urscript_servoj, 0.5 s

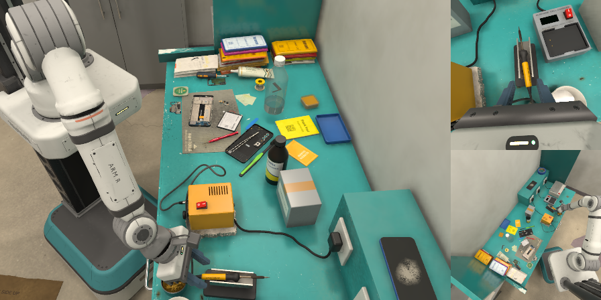R joints 15 52 104 -95 -25 50, 667 -68 58, 44 32 -84, 58 -81 -1, 46. Torso joints 538. Camera 941 -297 869, -44 50 -74, 75 66 0
servoj([0.2678, 0.9033, 1.8089, -1.6611, -0.4406, 0.8729])
rq_move(149)
set_torso([0.538])

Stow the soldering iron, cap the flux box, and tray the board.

servoj([0.2083, 0.6702, 2.0526, -1.5833, -0.4027, 0.8436])
rq_move(71)
